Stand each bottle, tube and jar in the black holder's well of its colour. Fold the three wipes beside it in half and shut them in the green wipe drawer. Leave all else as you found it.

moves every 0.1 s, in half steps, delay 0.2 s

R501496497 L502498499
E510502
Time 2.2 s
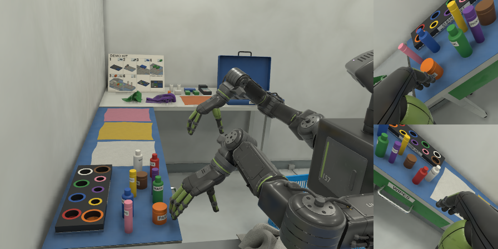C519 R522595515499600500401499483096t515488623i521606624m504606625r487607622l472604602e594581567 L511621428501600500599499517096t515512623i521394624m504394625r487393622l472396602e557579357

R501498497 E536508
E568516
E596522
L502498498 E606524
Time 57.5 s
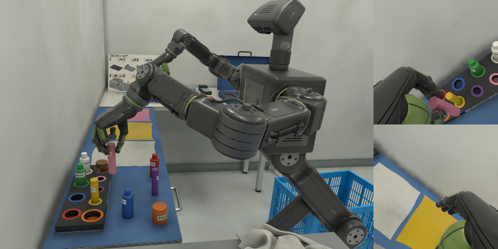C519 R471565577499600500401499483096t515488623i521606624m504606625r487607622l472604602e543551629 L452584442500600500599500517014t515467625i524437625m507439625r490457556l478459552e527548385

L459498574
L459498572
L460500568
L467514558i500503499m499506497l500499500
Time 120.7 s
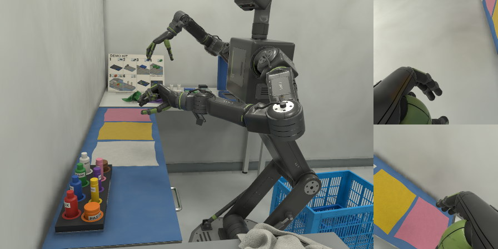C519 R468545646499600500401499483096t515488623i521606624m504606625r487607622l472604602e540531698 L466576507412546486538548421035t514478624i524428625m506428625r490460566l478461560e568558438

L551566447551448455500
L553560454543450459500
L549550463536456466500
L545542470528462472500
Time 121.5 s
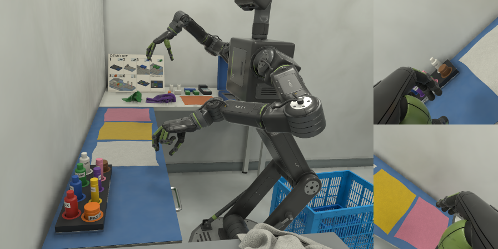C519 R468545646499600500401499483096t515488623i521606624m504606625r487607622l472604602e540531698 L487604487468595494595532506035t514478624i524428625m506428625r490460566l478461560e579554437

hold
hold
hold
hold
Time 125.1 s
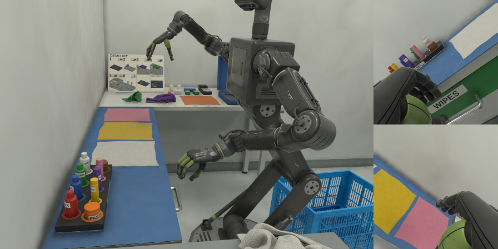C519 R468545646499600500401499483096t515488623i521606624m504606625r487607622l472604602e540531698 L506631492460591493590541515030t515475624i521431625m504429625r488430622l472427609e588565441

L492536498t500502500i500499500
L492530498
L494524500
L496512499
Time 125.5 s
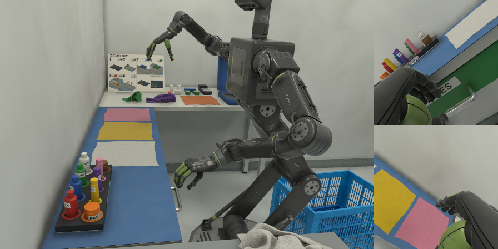C519 R468545646499600500401499483096t515488623i521606624m504606625r487607622l472604602e540531698 L504640492460591493590541515030t515475624i521431625m504430625r488430622l472427609e587570444

hold
hold
hold
L496510499
L492520498
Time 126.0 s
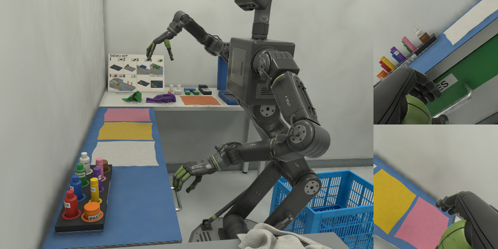C519 R468545646499600500401499483096t515488623i521606624m504606625r487607622l472604602e540531698 L504642492460591493590541515031t515476624i521431625m504430625r488430622l472427609e587572445

L488524497
L488524497
L488526497
L488526497
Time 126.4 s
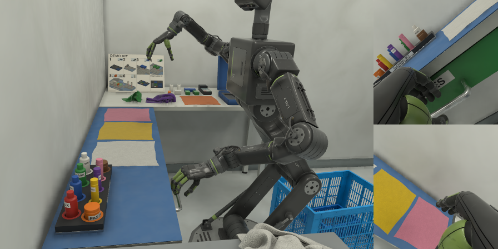C519 R468545646499600500401499483096t515488623i521606624m504606625r487607622l472604602e540531698 L502646492460591493590541516031t515476624i521431625m504430625r488430622l472427609e587575447

L490522498e490512508
L493516496e489508503
L494510499
hold
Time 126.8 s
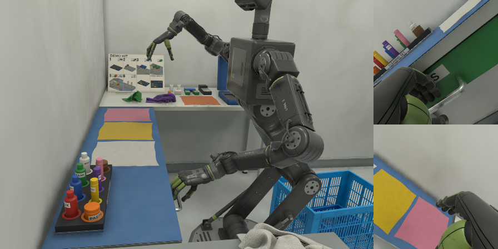C519 R468545646499600500401499483096t515488623i521606624m504606625r487607622l472604602e541531698 L500652491460591493590541515031t515476624i521431625m504430625r488430622l472427609e585578449

hold
hold
Lt500496500i500504500m500504500r500506500l500505500
hold
Lt500496500i500504500m500504500r500506500l500505500
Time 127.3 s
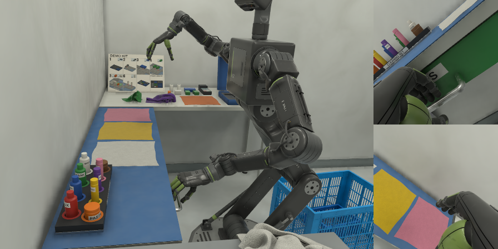C519 R468545646499600500401499483096t515488623i521606624m504606625r487607622l472604602e540532698 L499652491460591493590541516030t515476624i521431625m504431625r488430622l472428609e585579449

Lt500496500i500504500m500504500r500506500l500505500
Li500504500m500504500r500506500l500505500
Lt500496500i500504500m500504500r500506500l500505500
Lt500496500i500504500m500505500r500506500l500505500
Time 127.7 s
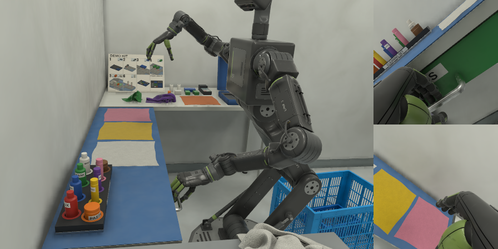C519 R468545646499600500401499483096t515488623i521606624m504606625r487607622l472604602e540532698 L499652491460591493590541516019t515471624i521436625m504436625r488438622l472435609e584579449

Lt500496500i500504500m500505500r500506500l500505500
Lt500496500i500505500m500505500r500501499l500505500
Lt500496500i500505500m500505500l500505500
Lt500496500i500505500m500505500r500499499l501505500
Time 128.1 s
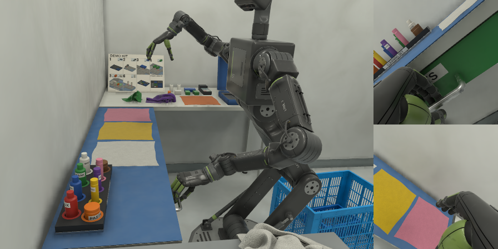C519 R468545646499600500401499483096t515488623i521606624m504606625r487607622l472604602e540532698 L499652491460591493590541515009t515466624i521441625m504442625r488443623l472441609e584579449

L502498499t500496500i500505500m500505500l501501500
Li500500499m500500499
Lt501489496i499507497m500503498r500502499l500502499
Lt502478490i499513494m500506496r500503499
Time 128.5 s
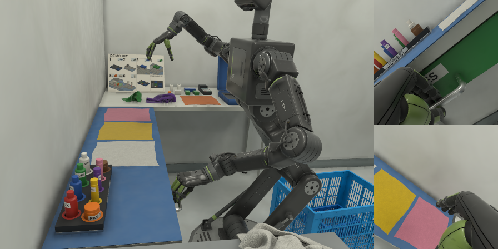C519 R468545646499600500401499483096t515488623i521606624m504606625r487607622l472604602e540532698 L499652491460591493590541515002t516463625i521445626m504446626r488442622l472444610e584579449

Lt503470485i499518492m501510495r500505498
Lt503472486l501503499
hold
Lm500507497l500503499
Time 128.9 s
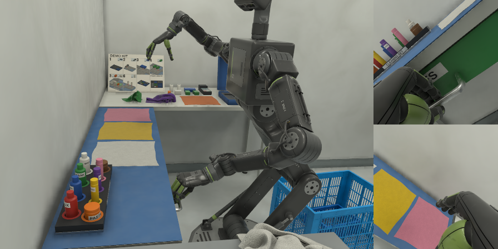C519 R468545646499600500401499483096t515488623i521606624m504606625r487607622l472604602e540532698 L499653491460591493590540515000t516459623i523447625m505448625r487443621l472444609e584579449

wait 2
L510494502
L516494504
L521494505
L531494508i494518492r501505498
L539494510t502473486i494516493r501504499l500502500
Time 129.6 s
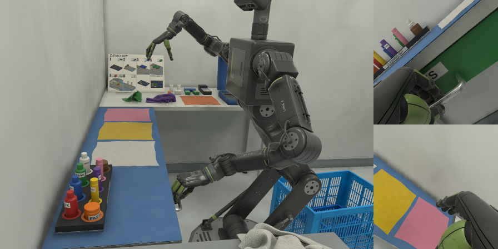C519 R468545646500600500401500483096t515488623i521606624m504606625r487607622l472604602e540532698 L499653491460591492590541515000t517459623i525447625m505448625r487443621l473444609e585579449

L545494509
L547494510
L549494508
L551494509
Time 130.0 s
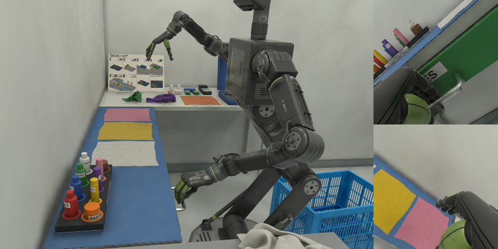C519 R468545646500600500401500483096t515488623i521606624m504606625r487607622l472604602e541531698 L503653492460591492590541515000t516457623i520444626m505447626r487442622l473442610e587578449

L553494509
L553494509
L553494509
L553494509
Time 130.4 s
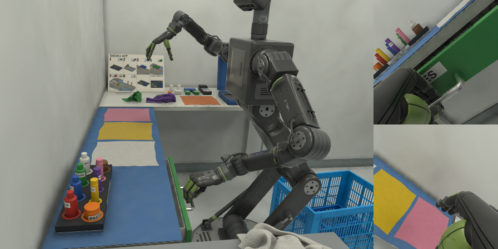C519 R468545646500600500401500483096t515488623i521606624m504606625r487607622l472604602e540531698 L511653493460591492590541514000t516457623i519444626m505447626r488442622l472442610e591577448

L551494509
L549494508
L549494510
L549494510
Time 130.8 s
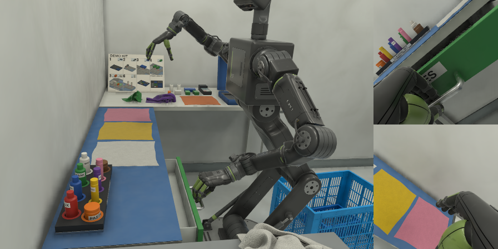C519 R468545646500600500401500483096t515488623i521606624m504606625r487607622l472604602e540532698 L520653494460591492590541514000t516457623i519444626m505447626r488442622l472442610e594575448

L545494509e507488496
L541494508
L539494508
L537494507
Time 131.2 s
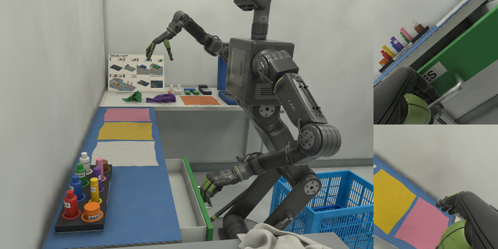C519 R468545646500600500401500483096t515488623i521606624m504606625r487607622l472604602e541531698 L527653496460591492590541514000t516457622i519444626m505447626r488442622l472441610e596574448

L535494507
L527494507
hold
hold
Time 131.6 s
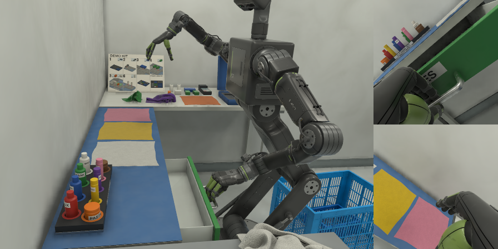C519 R468545646500600500401500483096t515488623i521606624m504606625r487607622l472604602e541531698 L531653496460591492590541514000t516457622i519444626m505447626r488442622l472441610e598573448

hold
L521494505
L531494508
L539494508
L541494508
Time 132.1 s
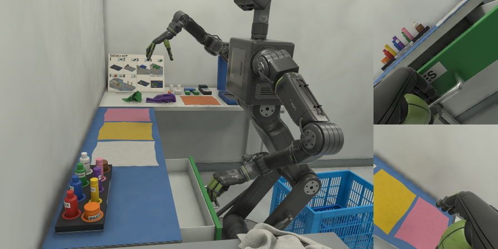C519 R468545646500600500401500483096t515488623i521606624m504606625r487607622l472604602e541531698 L532653497460591492590541514000t516457622i519444626m505447626r488442622l472441610e598573448

L541494508
L541494508
L541494510
L539494510
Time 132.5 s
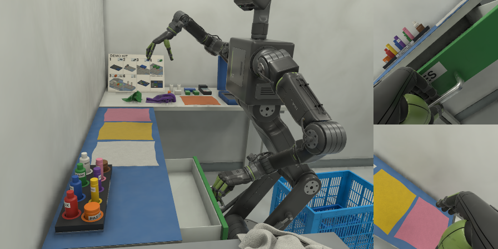C519 R468545646500600500401500483096t515488623i521606624m504606625r487607622l472604602e541531698 L537653497460591492590541514000t515457622i519444626m505447626r488442622l472441610e600572448

L537494509
L535494509
L533494508
L529494507
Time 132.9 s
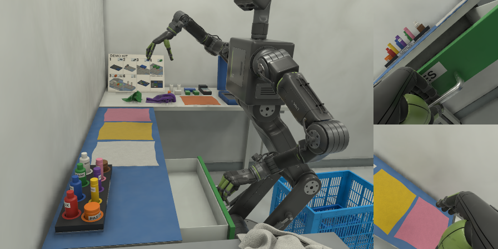C519 R468545646500600500401500483096t515488623i521606624m504606625r487607622l472604602e541531698 L542653498460591492590541514000t515457622i519444626m505447626r488442622l472441610e602572448

L523494506504498499500
hold
hold
L523494506
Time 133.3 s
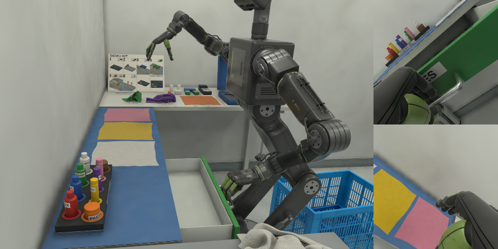C519 R468545646500600500401500483096t515488623i521606624m504606625r487607622l472604602e541531698 L545653499460591492590541515000t515457622i519444626m505447626r488442622l472441610e603571448

L529494507
L533496508
L533496508
L531494508
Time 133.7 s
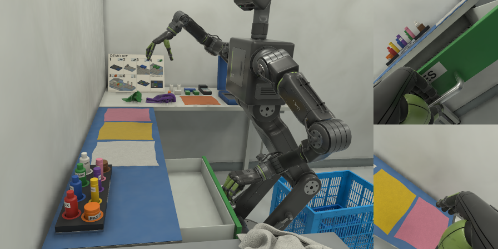C519 R468545646500600500401500483096t515488623i521606624m504606625r487607622l472604602e541531698 L547653499460591492590541515000t515457622i519444626m505447626r488442622l472441610e603571449

L529494507
hold
hold
hold
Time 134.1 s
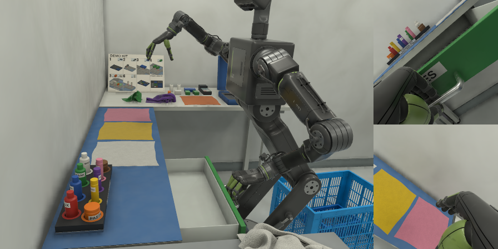C519 R468545646500600500401500483096t515488623i521606624m504606625r487607622l472604602e541531698 L550653500460591492590541515000t515457622i519444626m505447626r488442622l472441610e604571449

L523496508
L531496508
L535494509
L533494508
L531496508
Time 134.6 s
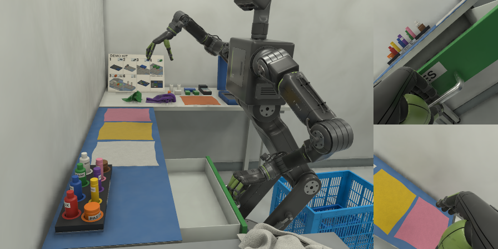C519 R468545646500600500401500483096t515488623i521606624m504606625r487607622l472604602e541531698 L551653500460591492590541515000t515457622i519444626m505447626r488442622l472441610e605571449

L529496507
hold
hold
hold
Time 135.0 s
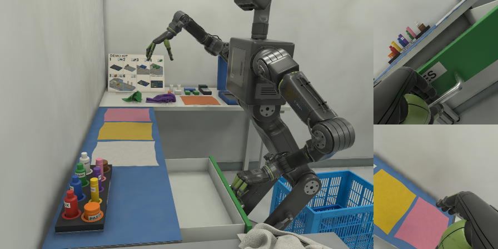C519 R468545646500600500401500483096t515488623i521606624m504606625r487607622l472604602e541531698 L555653500460591492590541515000t515457622i519444626m505447626r488442622l472441610e606571449

L523494508
L531494508
L535496509
L533496508
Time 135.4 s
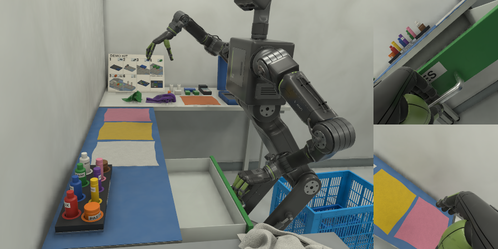C519 R468545646500600500401500483096t515488623i521606624m504606625r487607622l472604602e541531698 L556653501460591492590541515000t515457622i519444626m505447626r488442622l472441610e606571450

L531496508
L529496509
hold
L519496507
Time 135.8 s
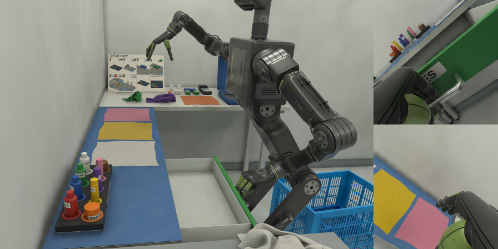C519 R468545646500600500401500483096t515488623i521606624m504606625r487607622l472604602e541531698 L559653501460591491590541515000t515457622i519444626m505447626r488442622l472441610e608571450

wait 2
L513496505t502487495i501510497m500504498r500503499l501502499
L509496504t500501500i500501500m500501500r500501500l500500501
L507496504t500502500i499498500m500498500r500498500l500498500
L503496503t500504500i499497500m500496500r500496500l500498500
Lt500511501i500489500m500488499r500491499l500493499
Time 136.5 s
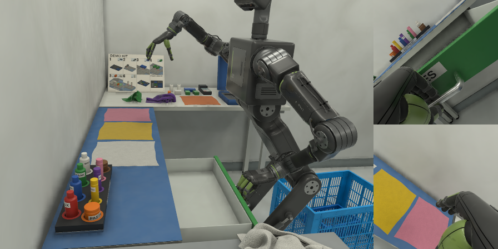C519 R468545646499600500401499483096t515488623i521606624m504606625r487607622l472604602e541531698 L560653501460591492590541515000t515458623i519443626m505446626r487441623l472440610e608570450

Lt500516501i501489498m500487499r500491499l501489499
Lt500513501i502490498m500488498r500491499l501492499
Li502496499m500493499r500496499l501494499
Li502499501m500498500r500499500l500498500
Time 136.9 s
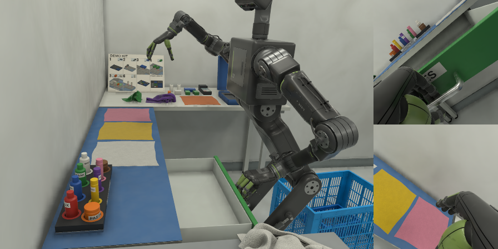C519 R469545646499600500401499483096t515488623i521606624m504606625r487607622l472604602e541531698 L561652502460591493590541516019t515468624i519433626m504435626r487433622l472433610e608570450

Li501501501m500501501l500499500
Lt500501500
hold
hold
hold
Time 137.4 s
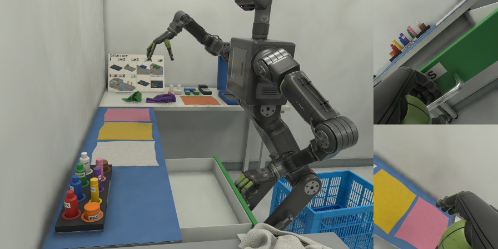C519 R469545646499600500401499483096t515488623i521606624m504606625r487607622l472604602e541531698 L560652502460591493590541516031t515476624i521430626m504430626r487429622l473427609e608570450

L498500500
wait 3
L502490500
L506478500
L512468501
L516464502
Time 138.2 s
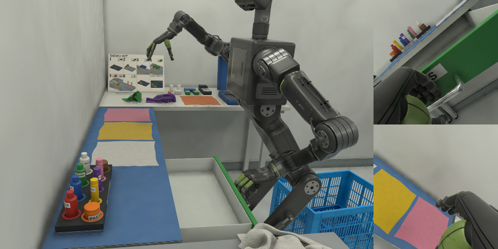C519 R469545646499600500401499483096t515488623i521606624m504606625r487607622l472604602e541531698 L561651502460591493590541516031t515476624i521430626m504430626r487429622l473427609e608570450

L518460503
L516460502
L510474501
hold
